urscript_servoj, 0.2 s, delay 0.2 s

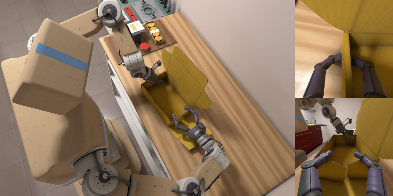R joints 69 38 -84 56 -39 72 124, 457 -149 75, -10 99 -8, 99 10 -1, 56, tips 0 -38 146, 0 35 146. L joints 110 0 -122 103 -61 -26 -69, 484 83 21, 61 -3 -79, 10 -99 12, 3, tips 0 9 143, 0 -11 144. Torso joints 443. Base. Camera 103 -357 936, 26 36 -90, 88 -48 6
servoj([1.2087, 0.6657, -1.4619, 0.9844, -0.6759, 1.2637, 2.1688]) # right
rq_move(142) # right
set_thumb([0.000, -0.038, 0.146]) # right
set_index([0.000, 0.035, 0.146]) # right
servoj([1.9243, -0.0046, -2.1250, 1.8024, -1.0704, -0.4622, -1.2099]) # left
rq_move(249) # left
set_thumb([0.000, 0.009, 0.143]) # left
set_index([0.000, -0.011, 0.144]) # left
set_torso([0.443])
set_base([0.000, 0.000, 0.0000])

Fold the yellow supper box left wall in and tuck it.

servoj([1.1951, 0.6555, -1.4743, 0.9618, -0.6586, 1.2751, 2.1516]) # right
rq_move(143) # right
set_thumb([0.000, -0.037, 0.146]) # right
set_index([0.000, 0.034, 0.146]) # right
servoj([1.9046, 0.1173, -2.1192, 1.8869, -0.9477, -0.5568, -1.2386]) # left
rq_move(255) # left
set_thumb([0.000, -0.010, 0.132]) # left
set_index([0.000, 0.026, 0.119]) # left
set_base([0.000, 0.000, 0.0005])
